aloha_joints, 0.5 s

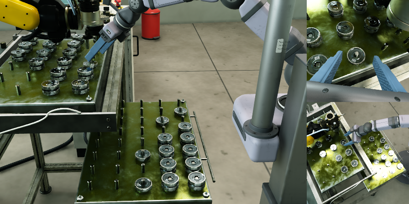R joints -62 40 67 0 31 0, 387 621 1009, 31 60 -74, 89 -47 0, 76. Torso joints 746. Camera -817 461 1452, 88 -4 -47, -4 -100 0
[-1.086, 0.702, 1.164, 0.002, 0.537, -0.003, 0.59, 0.746]

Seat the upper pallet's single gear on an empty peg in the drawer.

[-1.090, 0.830, 1.044, 0.008, 0.529, -0.011, 0.57, 0.746]
